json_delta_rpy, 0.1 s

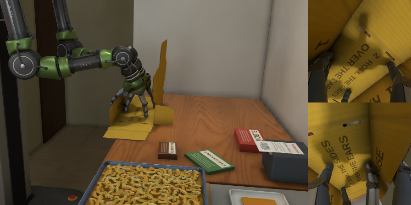R 477 -41 38, -20 36 -91, -96 12 26, 126, tips 0 -73 146, 12 75 146, -12 74 146. L 508 53 17, 0 -2 -100, 83 56 -1, 126, tips 0 75 145, 12 -72 147, -12 -74 147. Base. Camera 690 -1322 419, -9 96 -26, 99 10 3

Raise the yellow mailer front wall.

{"right": {"thumb": {"thumb_x": 0.0, "thumb_y": -1.0, "thumb_z": -0.7}}, "left": {"position": {"x": 0.0, "y": 0.0, "z": 0.4}, "rotation": {"roll": -0.1, "pitch": 0.0, "yaw": 0.2}, "thumb": {"thumb_x": 0.0, "thumb_y": -1.7, "thumb_z": -0.1}, "index": {"index_x": 0.0, "index_y": 1.9, "index_z": 0.2}, "middle": {"middle_x": 0.0, "middle_y": 1.2, "middle_z": 0.0}}}
